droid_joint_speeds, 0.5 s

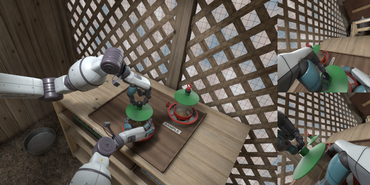R joints 50 16 -70 92 -21 -40 146, 717 240 103, 35 88 -31, 93 -37 0, 91, tips 22 4 153, 29 118 157, 7 113 155. L joints 48 33 -22 108 32 -94 26, 724 251 227, 0 1 -100, -100 3 0, 15, tips 22 -32 153, 24 -78 155, 9 -56 87. Torso joints 554. Base. Camera 554 -372 823, 19 74 -64, 97 -24 2

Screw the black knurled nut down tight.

[0.00, 0.00, 0.00, 0.00, 0.00, 0.00, 0.00, 0.36, 0.000, 0.000, 0.000, 0.000, 0.000, 0.000, 0.000, 0.000, 0.000, 0.00, 0.00, 0.00, 0.00, 0.00, 0.00, 0.00, 1.00, -0.013, -0.016, -0.001, 0.013, 0.014, -0.004, 0.000, 0.000, 0.000, 0.000, 0.000, 0.000, 0.000]
